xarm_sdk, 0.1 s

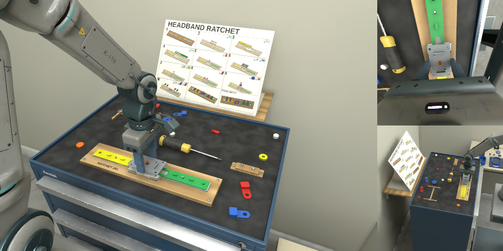R 406 -32 43, 0 0 -100, -100 -4 0, 51. Base. Camera -39 -368 538, 74 35 -57, 43 -90 0
arm.set_servo_cartesian([406.5, -32.1, 43.0, -179.8, -0.2, -88.0])
arm.set_gripper_position(396)
base.move(0.0, 0.0, 0.0)

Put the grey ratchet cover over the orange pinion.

arm.set_servo_cartesian([405.5, -33.0, 38.0, -179.8, -0.2, -88.0])
arm.set_gripper_position(318)
